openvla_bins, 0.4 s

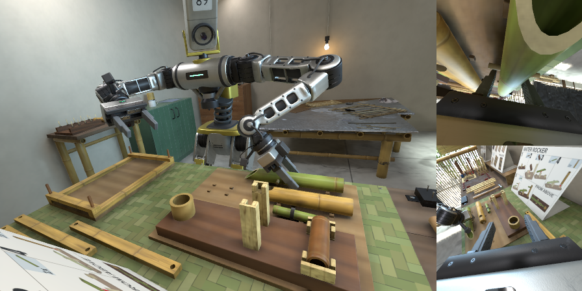R -200 -45 531, 66 55 -51, -73 32 -61, 62. L 225 100 600, 66 75 -3, 46 -36 81, 54. Base. Camera 358, -12 -93 -35

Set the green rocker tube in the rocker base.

128 128 128 128 128 128 145 128 128 128 128 128 128 32 128 128 128
